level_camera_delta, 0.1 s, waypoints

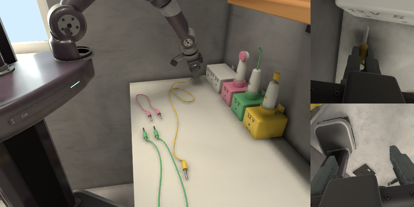R -304 215 107, 0 100 0, -38 0 -92, 94. L 184 437 965, 26 92 31, 11 29 -95, 12. Base. Camera 477, -2 52 85, 100 4 0

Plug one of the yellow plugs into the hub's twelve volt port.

R500501499 L533500507501501500488 B500500500
